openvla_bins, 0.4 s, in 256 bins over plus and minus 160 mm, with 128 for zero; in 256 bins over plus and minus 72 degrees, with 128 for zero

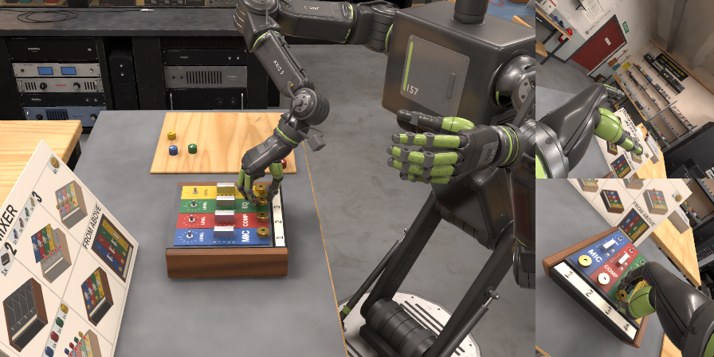R -13 41 1180, -1 84 54, -96 14 -23, 17, tips 15 30 124, 24 62 126, 6 62 125, -10 43 56, -22 41 51. L 189 -70 766, -95 -25 18, 28 -41 87, 96, tips 15 12 123, 21 -106 124, 4 -106 125, -13 -107 122, -28 -104 102. Base. Camera 782, 2 -83 -55

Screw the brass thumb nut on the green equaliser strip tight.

128 129 127 127 183 165 8 127 119 131 129 133 130 128 132 129 128 128 128 128 128 128 128 129 128 128 128 128 255 128 128 128 128 128 128 128 128 128 128 128 128 128 128 128 128 128 128
